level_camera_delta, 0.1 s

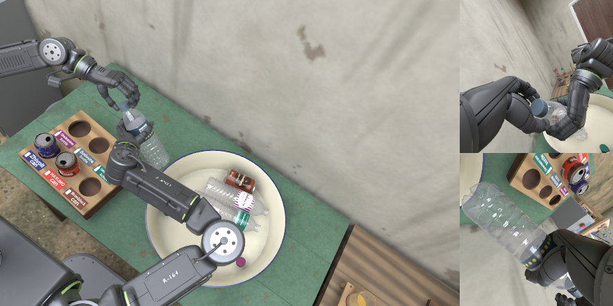R -98 795 523, 51 8 86, -69 63 35, 29, tips 12 18 103, 18 61 104, 3 58 104, -11 59 102, -23 64 92. L -151 728 532, 49 80 -36, -83 55 8, 41, tips 12 -13 104, 18 -67 105, 3 -67 105, -11 -67 103, -23 -69 92. Base. Camera 1119, 16 86 49, 98 -18 0

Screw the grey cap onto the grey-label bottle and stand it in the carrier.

R500501500500500500485t500524493i500488498m500499500r500496499l501497500 L501500500499498500499t500500500i500501500r500500500 B500500500
